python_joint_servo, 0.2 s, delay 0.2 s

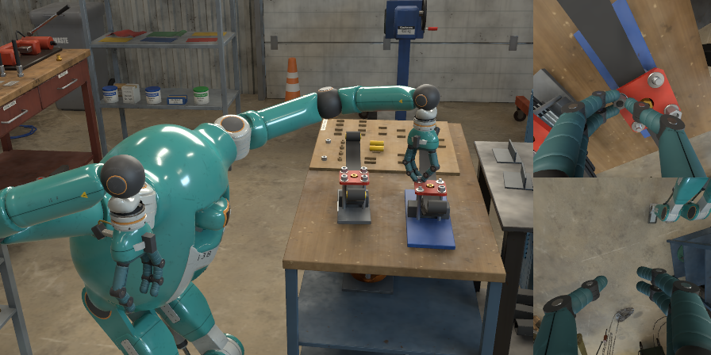R joints 115 136 -63 122 121 -108 -71, 267 -460 233, 0 0 -100, 0 100 0, 40, tips 0 -29 145, 12 28 146, -12 28 146. L joints 99 83 -59 70 -87 101 -7, 568 464 124, -1 0 -100, 95 -32 0, 5, tips 0 12 145, 12 -11 146, -12 -10 146. Torso joints 384. Base. Camera 896 -1214 886, -40 82 -41, 91 42 -4
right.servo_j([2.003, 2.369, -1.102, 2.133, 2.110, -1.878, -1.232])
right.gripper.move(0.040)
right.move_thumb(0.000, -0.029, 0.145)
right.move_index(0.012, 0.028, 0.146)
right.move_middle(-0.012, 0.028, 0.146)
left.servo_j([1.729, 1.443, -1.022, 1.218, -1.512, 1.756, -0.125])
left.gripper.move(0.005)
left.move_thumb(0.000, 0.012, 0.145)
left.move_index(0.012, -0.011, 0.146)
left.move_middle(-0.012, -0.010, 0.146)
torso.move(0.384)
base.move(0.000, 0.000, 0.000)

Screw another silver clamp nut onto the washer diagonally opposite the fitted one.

right.servo_j([2.006, 2.369, -1.094, 2.130, 2.114, -1.885, -1.230])
right.gripper.move(0.041)
right.move_middle(-0.012, 0.027, 0.146)
left.servo_j([1.740, 1.456, -1.036, 1.235, -1.504, 1.751, -1.002])
left.gripper.move(0.000)
left.move_thumb(0.000, -0.005, 0.136)
left.move_index(0.012, 0.001, 0.141)
left.move_middle(-0.012, 0.002, 0.141)
torso.move(0.383)
